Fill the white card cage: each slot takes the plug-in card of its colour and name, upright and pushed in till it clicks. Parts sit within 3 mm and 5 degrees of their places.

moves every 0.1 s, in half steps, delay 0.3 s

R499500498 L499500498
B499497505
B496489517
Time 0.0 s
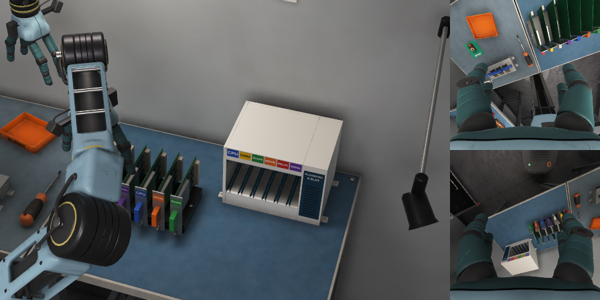C541 R450719495500600500424500565112t519434631i519566631m481566631r481434631e459690423 L403731584500600500576500435112t519566631i519434631m481434631r481566631e334693555

L498498497 B493479532
B491469547
R502498487 B489461558
B488456565
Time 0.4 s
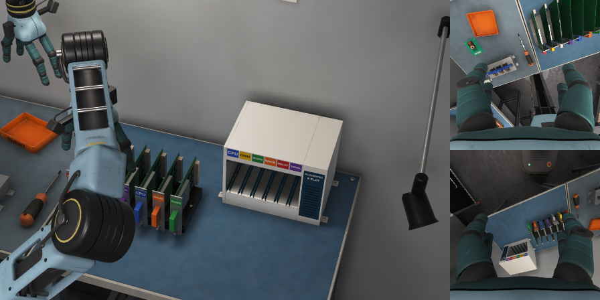C541 R450719497500600499421500561112t519434631i519566631m481566631r481434631e463690424 L398732583500600500579500439112t519566631i519434631m481434631r481566631e331693549

B487455568
B488457566
B489461560
B491467550
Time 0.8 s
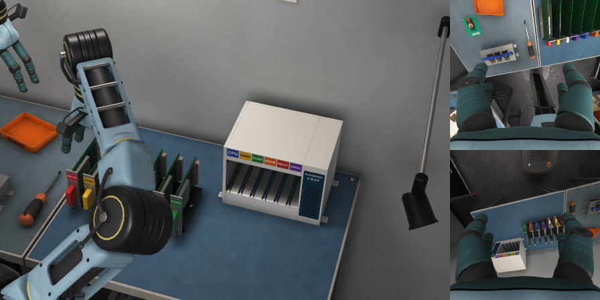C541 R452719497500600500411500545112t519434631i519566631m481566631r481434631e477690430 L385731571500600500589500455112t519566631i519434631m481434631r481566631e325693527

B493475538
B496486522
hold
L491500500
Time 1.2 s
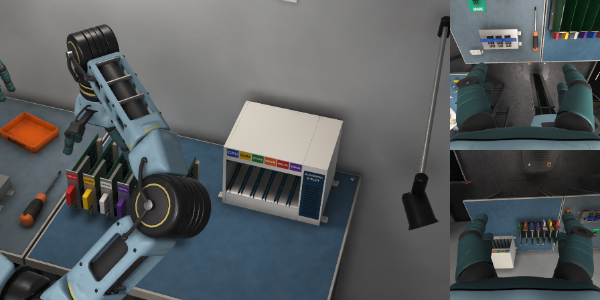C541 R453719499500600500404500530112t519434631i519566631m481566631r481434631e488690437 L375731562500600500595500470112t519566631i519434631m481434631r481566631e323693509

hold
hold
hold
hold
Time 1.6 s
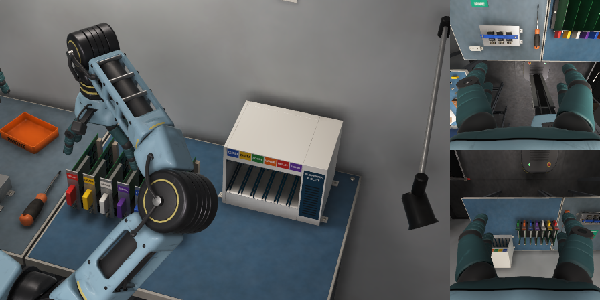C541 R452719500500600499404500529112t519434631i519566631m481566631r481434631e489690437 L373731562500600500596500471112t519566631i519434631m481434631r481566631e322693508

hold
hold
hold
hold
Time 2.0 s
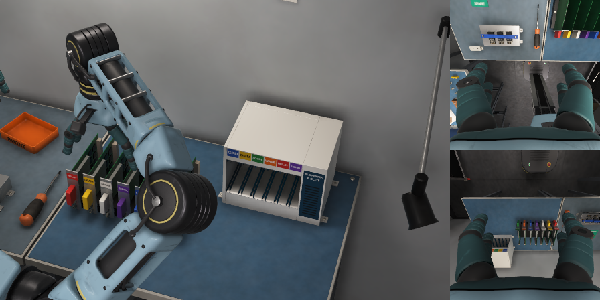C541 R453719499500600500404500529112t519434631i519566631m481566631r481434631e489690437 L374731562500600500596500471112t519566631i519434631m481434631r481566631e322693507

R500502491498498504500
R502510483493496511500e509506492
R503520473486494524500e515510482
R502528460479490540500e524516473
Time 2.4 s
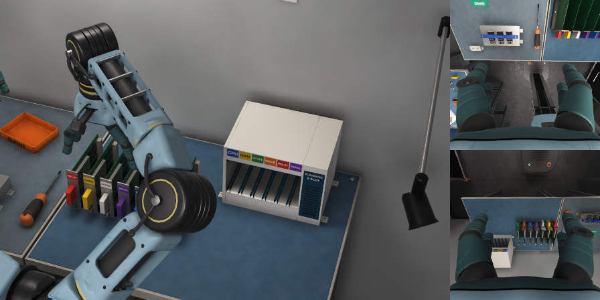C541 R452719499499600499404499529112t519434631i519566631m481566631r481434631e489690437 L374731562500600500596500471112t519566631i519434631m481434631r481566631e322693507

R498532448474488556500e532524463
R493530439473486573500e537532456
R484522435475486593500e542542448
R478504437479488613500e546556444
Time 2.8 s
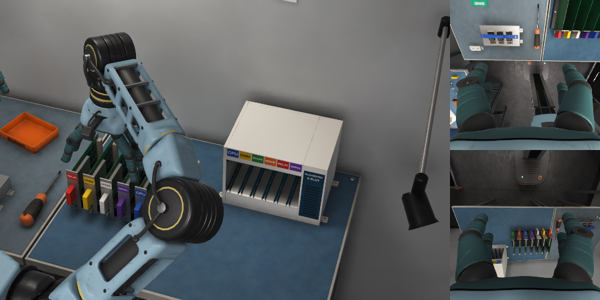C541 R452724492475596486405479524112t519434631i519566631m481566631r481434631e493693432 L374731562500600500596500471112t519566631i519434631m481434631r481566631e322693507

R476482445487492631500e549568440
R486454460495502648500e549582440
R505430481501516663500e547594441
R540416505503530675500e544608447
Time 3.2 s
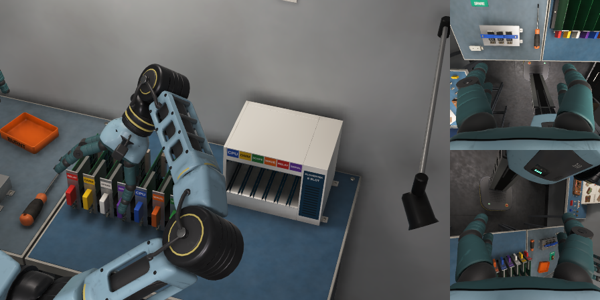C541 R448725482429565473430433524112t519434631i519566631m481566631r481434631e501702422 L374731562500600500596500471112t519566631i519434631m481434631r481566631e322693507

R580420531502548681500e536616454
R621444555492562680500e529626465
R653488579477572674500e521632472
R666548597458576664500
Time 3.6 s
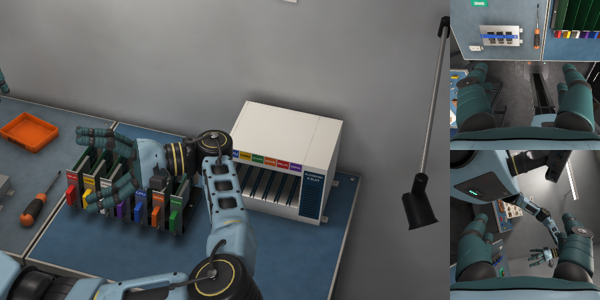C541 R452710482404474487522406526112t519434631i519566631m481566631r481434631e509719413 L374731562500600500596500471112t519566631i519434631m481434631r481566631e322693507

R652614609436570651500e504634500
R615676614416560635500e494630510
R561724611402546615500e489618520
R505756594391542580500e483600523
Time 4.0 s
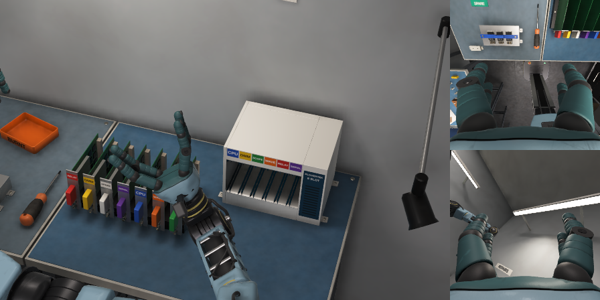C541 R481712498472409530596474509112t519434631i519566631m481566631r481434631e512742410 L374731562500600500596500471112t519566631i519434631m481434631r481566631e322693507

R461762568386534542500e483578519
R435750539387522511500e483560514
R424722516399508496500e484546509
R420684497414498491500e486536508
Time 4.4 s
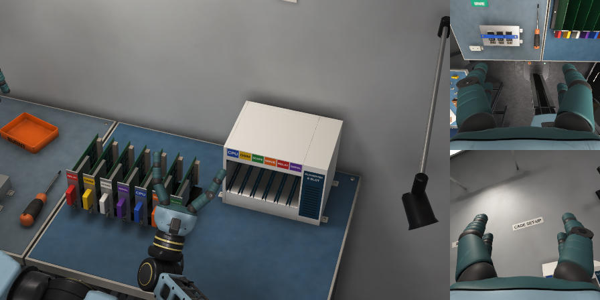C541 R489753516531442575595525479112t519434631i519566631m481566631r481434631e509760413 L374731562500600500596500471112t519566631i519434631m481434631r481566631e322693507

R429644488432492490500e490526506
R441602485449490492500e493518504
R461562488468492495500e497510502
R480530493
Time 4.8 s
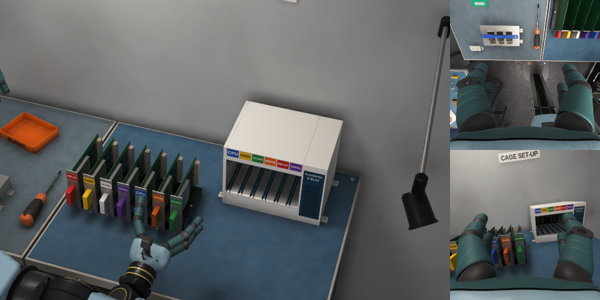C541 R476789518533487594594506468112t519434631i519566631m481566631r481434631e506768415 L374731562500600500596500471112t519566631i519434631m481434631r481566631e322693507

hold
hold
hold
hold
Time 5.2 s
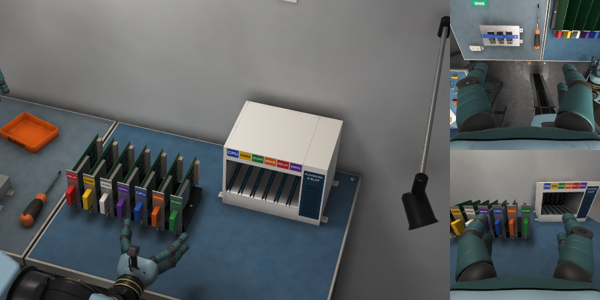C541 R471797517530500595595500470112t519434631i519566631m481566631r481434631e506769415 L374731562500600500596500471112t519566631i519434631m481434631r481566631e322693507

hold
hold
R498496497
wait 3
R500506504t500506500i500494500m500494500r500506500
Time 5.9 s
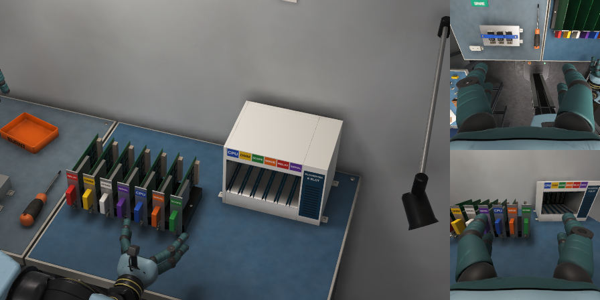C541 R471797517530500596596500470112t519434631i519566631m481566631r481434631e506769415 L374731562500600500596500471112t519566631i519434631m481434631r481566631e322693507

R502514512t500512500i500488500m500488500r500512500
R505520518t500512500i500488500m500488500r500512500
R507522521t500511500i500489500m500489500r500511500
R507520521t500511500i500489500m500489500r500511500
R505520520501500502500t500511500i500489500m500489500r500511500
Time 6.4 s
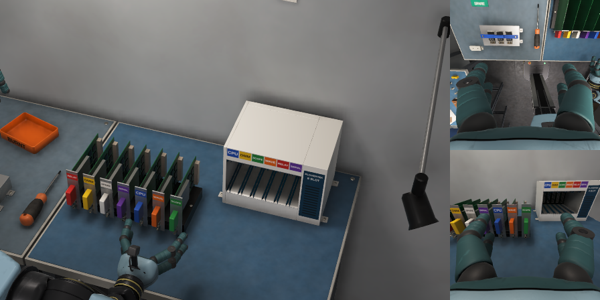C541 R472799518530500596596500470096t519444631i519557632m481557631r481444632e505771416 L374731562500600500596500471112t519566631i519434631m481434631r481566631e322693507

R505522520t500511500i500489500m500489500r500511500
R505522520499500503500t500511500i500489500m500489500r500511500
R506522519t500511500i500489500m500489500r500511500
R506522519t500511500i500489500m500489500r500511500
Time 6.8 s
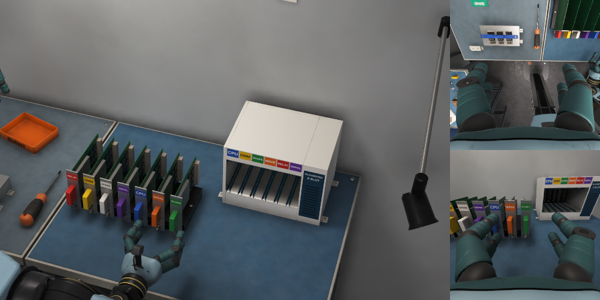C541 R473802522530499596596501470074t519456631i519546632m481546631r481454632e504774417 L374731562500600500596500471112t519566631i519434631m481434631r481566631e322693507

R506522519501500502500t500512500i500488500m500488500r500511500
R506520519t500512500i500488500m500488500r500512500
R505520520t500511500i500487500m500487500r500513500
R505520520t500506499i500492499m500492499r500511499
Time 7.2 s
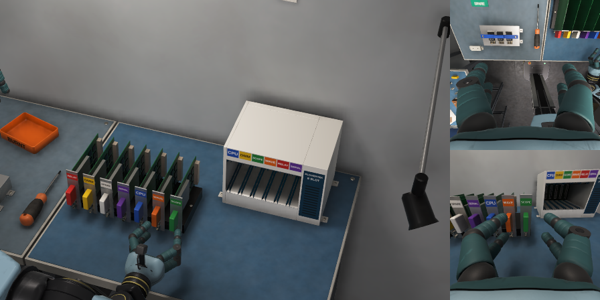C541 R474807526530500596595502470049t519469631i519534632m481534632r481466632e502777419 L374731562500600500596500471112t519566631i519434631m481434631r481566631e322693507

R504518516t500504499i500493499m500493499r500506499
R504514511t500505499i500494498m500494498r500506498
Rt500512496i500482494m500482494r500517494
R499502503t500504499i500493498m500493498r500508498
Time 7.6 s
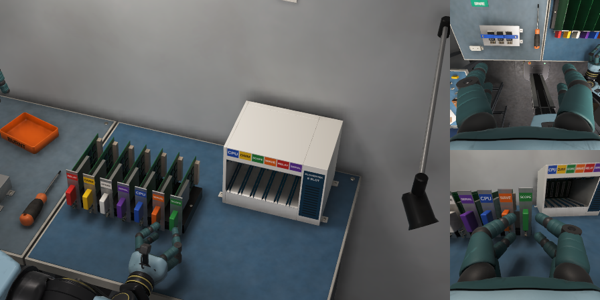C541 R475810530530500595595502470025t519480631i519522631m481522631r481479631e501779422 L374731562500600500596500471112t519566631i519434631m481434631r481566631e322693507

Rt500497501i500502501m500502501r500498501
R500498500r500492503
hold
hold
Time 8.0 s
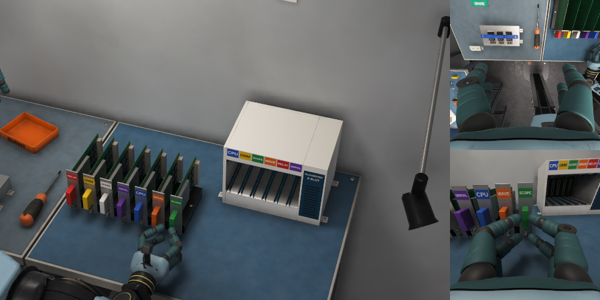C541 R476812531530500595595502470006t519488629i519510628m481510628r481490628e500780422 L374731562500600500596500471112t519566631i519434631m481434631r481566631e322693507

hold
R505500518
R511500535
R514500545
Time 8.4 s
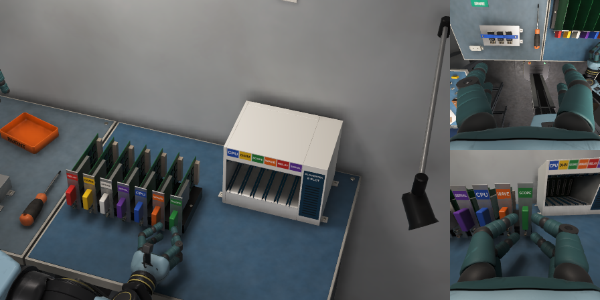C541 R476812531530500595595502470019t519482631i519517631m481517631r481482631e500780422 L374731562500600500596500471112t519566631i519434631m481434631r481566631e322693507

R512500541
R509498532
R506498519t500505500i500496500m500496500r500504500
R503498510
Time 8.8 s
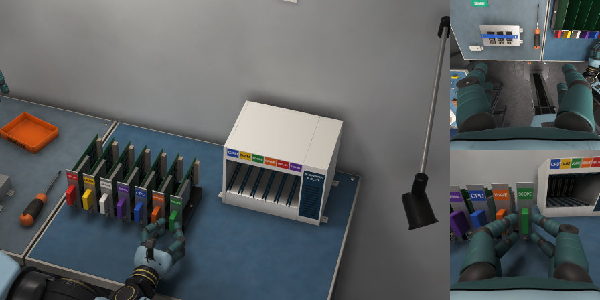C541 R478812537530500595595502470019t519482631i519518631m481518631r481482631e499782426 L374731562500600500596500471112t519566631i519434631m481434631r481566631e322693507

Rr500505500
Rt500505500i500496500m500496500r500505500
Rt500499500i500496500m500496500r500504500
Rt500499500i500501500m500499500r500499500
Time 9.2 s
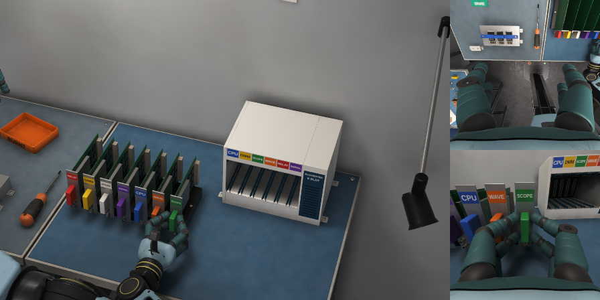C541 R479812541530500595595502470012t519486631i519514631m481514631r481486631e498782427 L374731562500600500596500471112t519566631i519434631m481434631r481566631e322693507

Rt500516492i500477488m500477488r500524487
Rt500532480i500458467m500458467r500543466
Rt500539469i500451448m500451448r500550446
R496492493r500549447e505492501
R495478482t500537471r500548448
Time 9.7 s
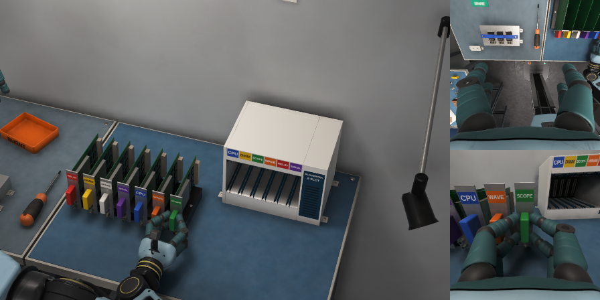C541 R479812541530500595595502470007t519488630i519512630m481512630r481488630e498782427 L374731562500600500596500471112t519566631i519434631m481434631r481566631e322693507

R493466472t500536471
R495460466
R507464464
R526474465
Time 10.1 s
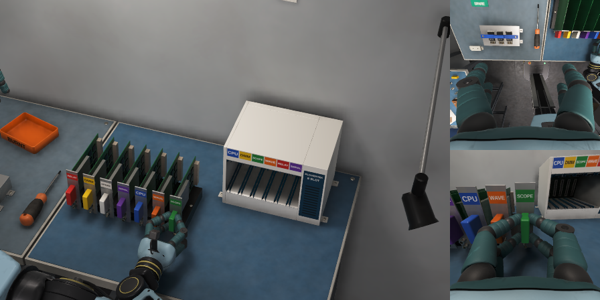C541 R479810539530500595595502470005t519490629i519511630m481511630r481490630e500780426 L374731562500600500596500471112t519566631i519434631m481434631r481566631e322693507

R551486464
R573494458501500497500
R591498453
R601498447500500496500
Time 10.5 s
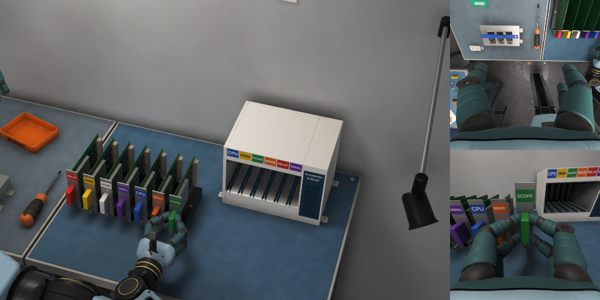C541 R482805533530500595595502470005t519490629i519511630m481511630r481490630e504774421 L374731562500600500596500471112t519566631i519434631m481434631r481566631e322693507

R601498447
R594498451
R578498460
R558498469
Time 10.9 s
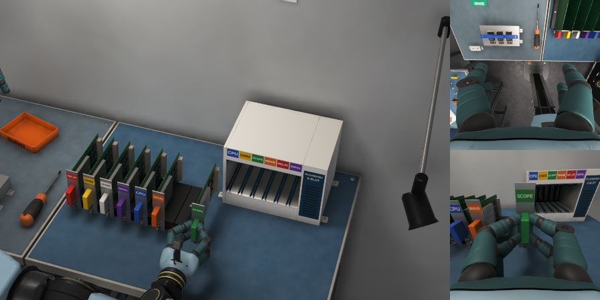C541 R497805526529500596596501471005t519490629i519511630m481511630r481490630e509762414 L374731562500600500596500471112t519566631i519434631m481434631r481566631e322693507

R541498479
R524498486
R514498492
hold
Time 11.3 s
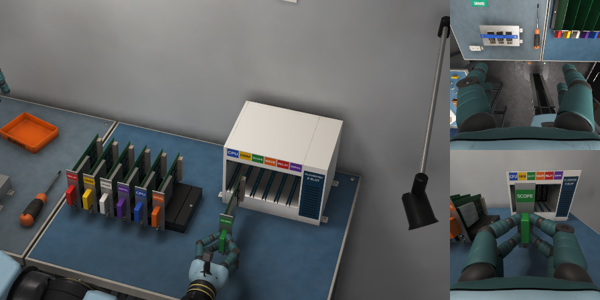C541 R510805519529500596596500471005t519490629i519511630m481511630r481490630e510754410 L374731562500600500596500471112t519566631i519434631m481434631r481566631e322693507

hold
hold
hold
R497496499502500499500
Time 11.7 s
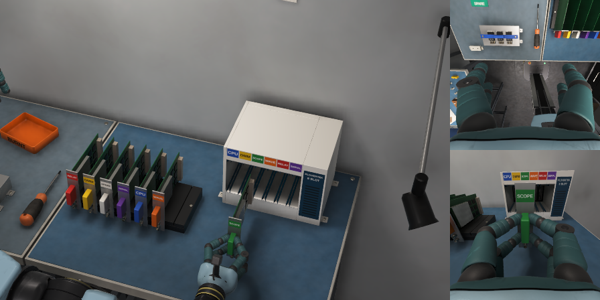C541 R513805518529500596596500471005t519490629i519511630m481511630r481490630e510754410 L374731562500600500596500471112t519566631i519434631m481434631r481566631e322693507

R500498509
R505498525502500496500
R509500536504500495500
R511498540
R511498540t500536472m500452448
R509498541
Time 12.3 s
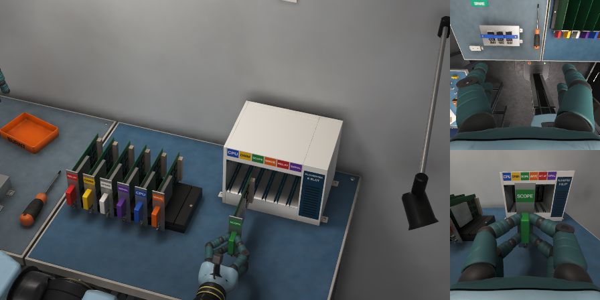C541 R514805520529499596596500471005t519490629i519511630m481511630r481490630e510757411 L374731562500600500596500471112t519566631i519434631m481434631r481566631e322693507

R514496552
R519496570e491538544
R526496591
R530496609
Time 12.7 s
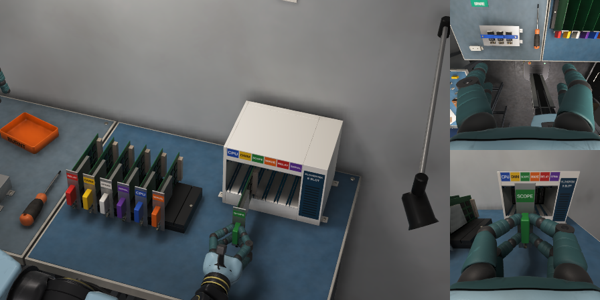C541 R516805528529498596596499471005t519490629i519511630m481511630r481490630e509762415 L374731562500600500596500471112t519566631i519434631m481434631r481566631e322693507

R533496615
R534496616
R531498602
R523498581
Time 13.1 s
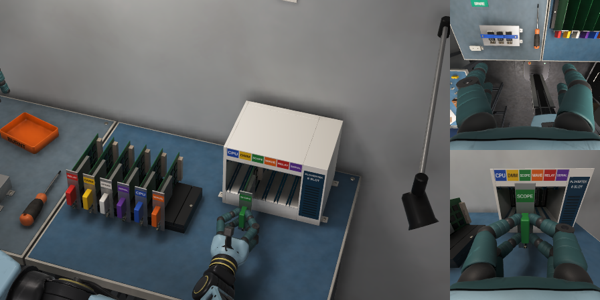C541 R521805544529498596596499471005t519490629i519511630m481511630r481490630e506770426 L374731561500600500596500471112t519566631i519434631m481434631r481566631e322693507

R515498558
R510498542500500500500
R507498528
R508498526
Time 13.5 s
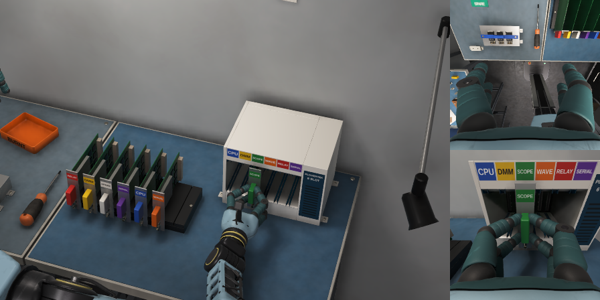C541 R526805561529498596596499471005t519490629i519511630m481511630r481490630e501776439 L374731562500600500596500471112t519566631i519434631m481434631r481566631e322693507

R508498526
R508498526t500536471m500453450
hold
hold
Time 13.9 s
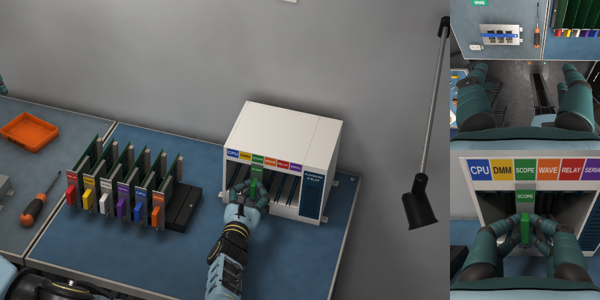C541 R527805562529498596596499471005t519490629i519511629m481511629r481489630e500776442 L373730560500600500596500470112t519566631i519434631m481434631r481566631e323693508

R502498512t500529480i500459465m500459465r500542464
R499498498t500511495i500483492m500483492r500517492
R498500497t500499500i500501500m500501500r500499500
R496500493t500497500i500503500m500503500r500497500
R488498479e512492484
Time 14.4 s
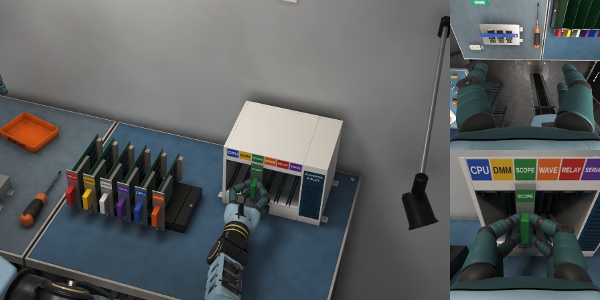C541 R527805562530499596596499470006t519490629i519511630m481511630r481489630e500776441 L374730560500600500596500471112t519566631i519434631m481434631r481566631e322693508

R479500459
R462500437
R443502424
R420506428501500502500r500498500
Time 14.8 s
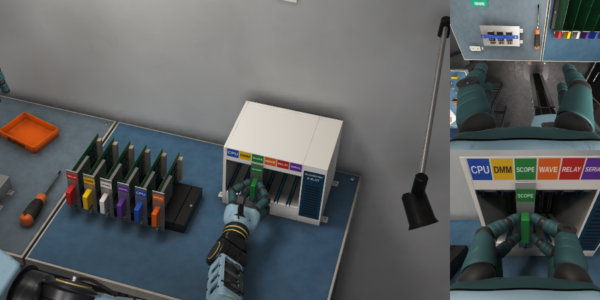C541 R526805561530498596596499470013t519487629i519515630m481515630r481486630e502775437 L374731562500600500596500471112t519566631i519434631m481434631r481566631e322693508

R402510436t500498501i500501501m500501501r500497501
R389514443499500503500t500497502i500502501m500502501r500497501
R386514445t500496502m500503501r500497501
R383514444499500503500i500502501
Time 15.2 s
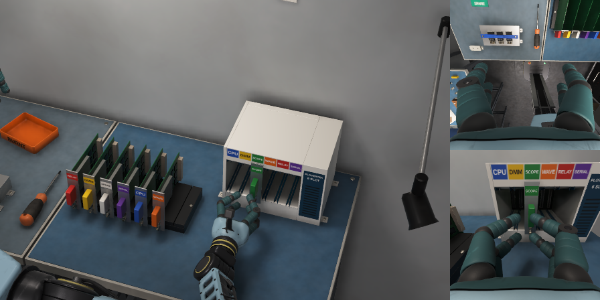C541 R516806549530498595595500470012t519486629i519515630m481515630r481486630e504773427 L374731561500600500596500471112t519566631i519434631m481434631r481566631e322693507

R382514445e490518487
R379514449501500502500
R380512455501500502500
R385510469
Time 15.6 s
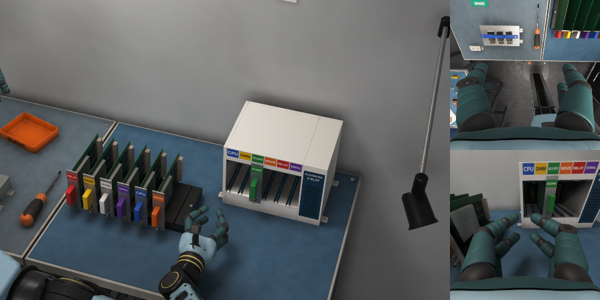C541 R497809540530500595595501470018t519483631i519517631m481517631r481483631e503775423 L374731562500600500596500471112t519566631i519434631m481434631r481566631e322693507

R394506484501500502500
R415504496501498502500
R437502503
R460500507
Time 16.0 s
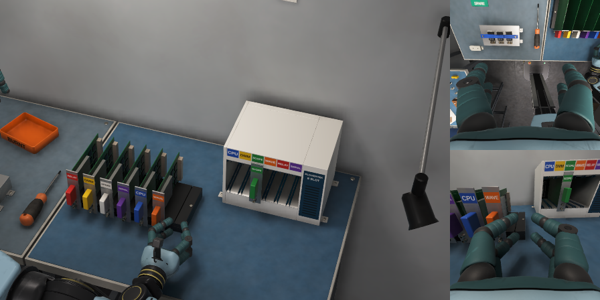C541 R477811533530500595595502470019t519482631i519517631m481517631r481482631e499782423 L374731562500600500596500471112t519566631i519434631m481434631r481566631e322693507

R476498507
R489498504
R495498503
hold
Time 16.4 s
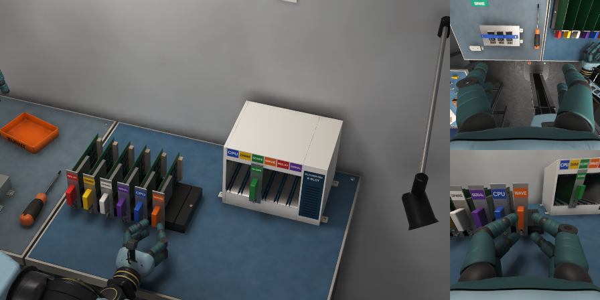C541 R466812534530500595595502470019t519482631i519518631m481517631r481482631e495786425 L374731562500600500596500471112t519566631i519434631m481434631r481566631e322693507

hold
hold
R505500518
R511502535
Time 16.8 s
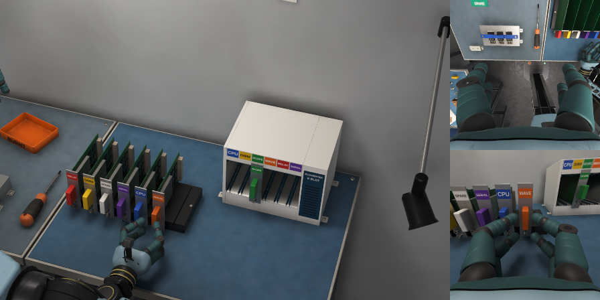C541 R466812535530500596596503470019t519482631i519518631m481517631r481482631e495787426 L374731562500600500596500471112t519566631i519434631m481434631r481566631e322693507

R511500544e493504532
R511500540
R508498530
R505498518t500506500i500495500m500496500r500505500
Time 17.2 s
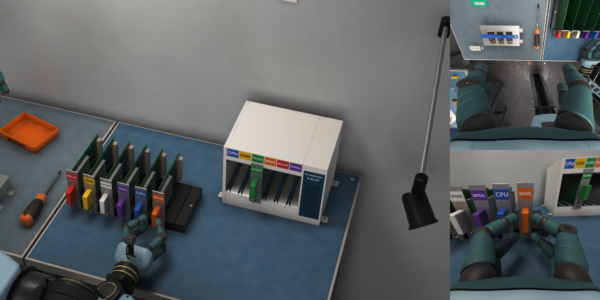C541 R467812540530500596595502470019t519482631i519518631m481517631r481482631e494788429 L374731562500600500596500471112t519566631i519434631m481434631r481566631e322693507

R503498510
Rt500506500i500494500m500496500r500505500
Rt500506500i500494500m500496500r500505500
Rt500501499i500499499m500501500r500505500
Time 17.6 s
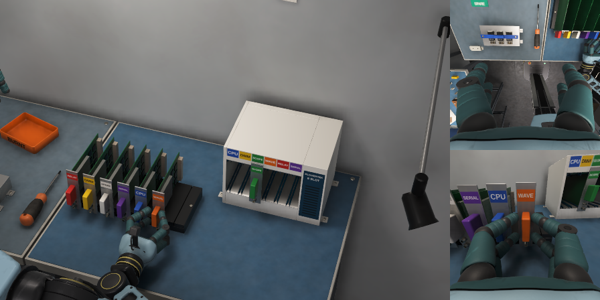C541 R468812544530500596595503470012t519486631i519515631m481515631r481485631e493788431 L374731562500600500596500471112t519566631i519434631m481434631r481566631e322693507

Rt500503499i500496499m500499500r500502500
Rt500518490i500472484m500474486r500525486
Rt500532479i500454463m500455465r500543465
Rt500539467i500448443m500450446r500549445
R499488498t500538468m500451447r500548446
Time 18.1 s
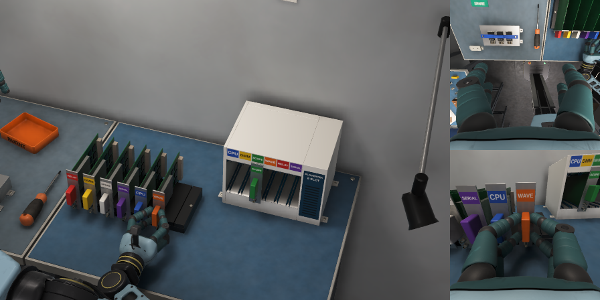C541 R468812544530500596596503470008t519489631i519513632m481514631r481489631e493788432 L374731562500600500596500471112t519566631i519434631m481434631r481566631e322693507

R499470498t500537469m500451448
R503458494t500537470r500547447
R510458485
R524468470
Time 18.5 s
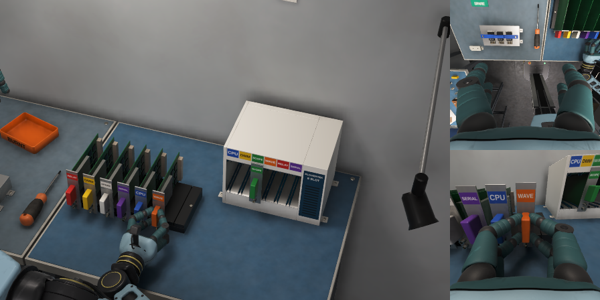C541 R469811544530500595595502470005t519491630i519512631m481512630r481491630e494787431 L374731562500600500596500471112t519566631i519434631m481434631r481566631e322693507

R541482451
R560492431
R573496415
R585498406501500497500
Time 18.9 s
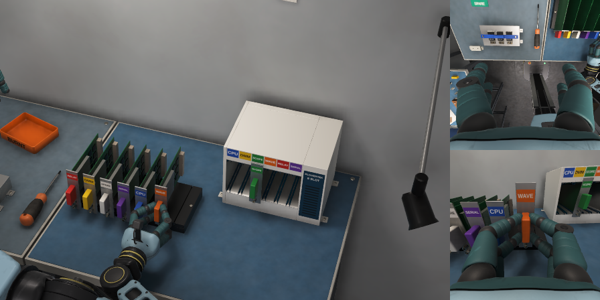C541 R472805540529501596596503471005t519491630i519512631m481512630r481491630e498783427 L374731562500600500596500471112t519566631i519434631m481434631r481566631e322693507

R592498406
R599498411
R607498421501502497500
R612498434
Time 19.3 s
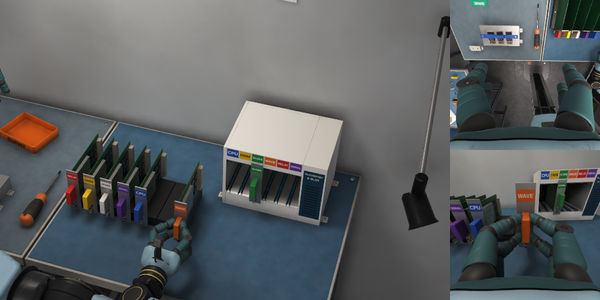C541 R486805525529501596596502471005t519491630i519512631m481512630r481491630e506769415 L374731562500600500596500471112t519566631i519434631m481434631r481566631e322693507

R614498446501502497500
R605498463
R588498480501500497500
R564498500
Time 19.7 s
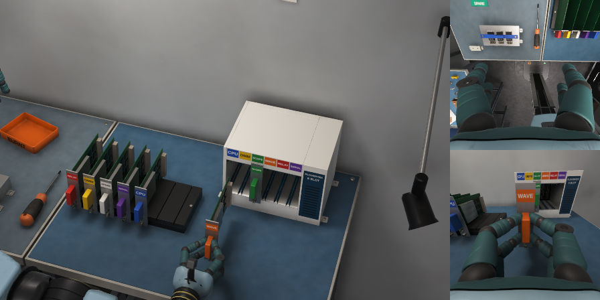C541 R505805513529500596596501471005t519491630i519512631m481512630r481491630e510753408 L374731562500600500596500471112t519566631i519434631m481434631r481566631e322693507

R543498519
R526496526
R513496523
R504498516
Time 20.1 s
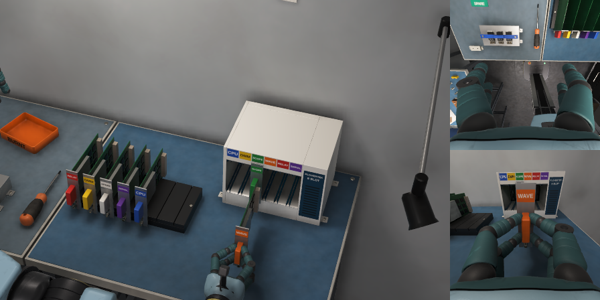C541 R518805512529500596596500471005t519491630i519512631m481512630r481491630e511749408 L374731562500600500596500471112t519566631i519434631m481434631r481566631e322693507

R500496509
hold
hold
R497498499
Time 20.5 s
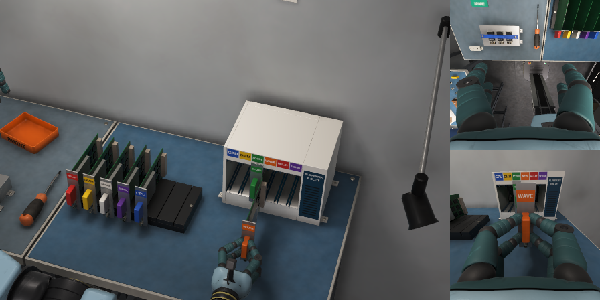C541 R520805516529500596596500471005t519491630i519512631m481512630r481491630e511751409 L374731562500600500596500471112t519566631i519434631m481434631r481566631e322693507

Rt500536471i500449443m500451447
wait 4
R496496498
hold
hold
R496498498
hold
hold
R501498513502502499500
R504500528502504496500
R507498537
